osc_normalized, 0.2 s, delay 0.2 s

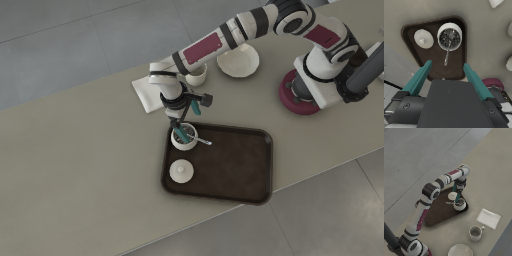R 443 29 167, -20 19 -96, -68 -74 -1, 80. Camera 563 330 967, -14 -34 -93, -93 37 0

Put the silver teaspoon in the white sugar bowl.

[0.004, -0.007, 0.020, -0.005, -0.009, -0.001, -0.99]
